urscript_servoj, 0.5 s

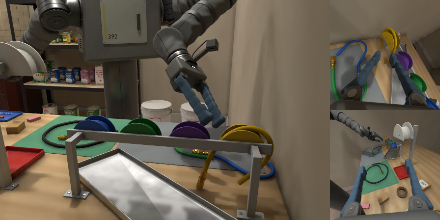R joints -45 26 72 126 -81 95 -89, 259 -440 1060, 73 64 -22, 66 -75 1, 124. L joints 105 9 -125 96 60 -74 -20, 693 3 982, 83 0 -57, 25 -89 37, 29. Camera 1157 -329 1191, -86 40 -32, 43 90 0
servoj([-0.7770, 0.4457, 1.2652, 2.1997, -1.4102, 1.6552, -1.5490]) # right
rq_move(0) # right
servoj([1.8370, 0.1625, -2.1757, 1.6714, 1.0510, -1.2956, -0.3489]) # left
rq_move(196) # left

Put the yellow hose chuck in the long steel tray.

servoj([1.6361, 0.1805, -2.2334, 1.6827, 0.5276, -1.4152, -0.2948]) # left
